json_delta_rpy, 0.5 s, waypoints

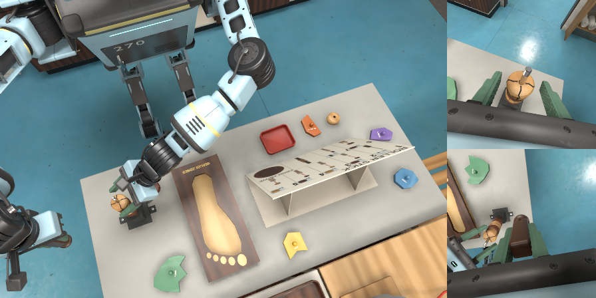R 617 -325 339, -1 0 -100, 8 -100 0, 25. L 539 -205 208, 13 -75 -65, -99 -17 0, 66. Base. Camera 804 3 1052, -35 12 -93, 34 94 0

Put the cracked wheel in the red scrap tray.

{"right": {"position": {"x": -0.1, "y": 0.2, "z": 0.3}, "grip": 0.14}, "left": {"position": {"x": 0.0, "y": -4.2, "z": -4.5}, "rotation": {"roll": -0.1, "pitch": -0.2, "yaw": 0.0}, "grip": 0.24}, "base": {"forward": 0.1, "left": 0.0, "turn_left": 0.0}}
